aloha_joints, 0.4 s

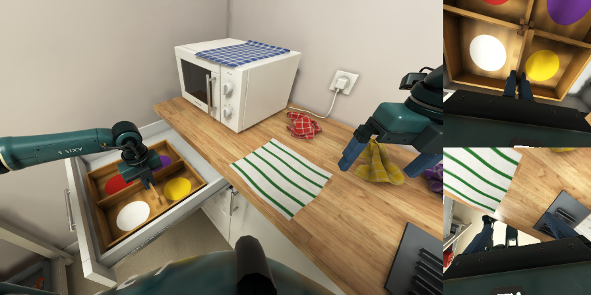R joints 110 63 -87 121 -71 103 -121, 361 -255 348, 0 -1 -100, 1 -100 1, 110. L joints 77 65 -94 111 -101 78 -85, 408 302 117, 0 1 -100, 74 -67 -1, 7. Torso joints 412. Base. Head 8 42. Camera 112 12 586, 73 10 -67, 14 -99 0
[1.351, 1.135, -1.639, 1.939, -1.766, 1.364, -1.480, 0.07, 1.924, 1.102, -1.520, 2.106, -1.247, 1.802, -2.106, 1.00, 0.412, 0.000, 0.000, 0.000, 0.141, 0.735]

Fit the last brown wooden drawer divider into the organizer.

[1.342, 1.148, -1.640, 1.947, -1.768, 1.349, -1.485, 0.00, 1.924, 1.102, -1.520, 2.106, -1.247, 1.802, -2.106, 1.00, 0.412, 0.000, 0.000, 0.000, 0.144, 0.733]
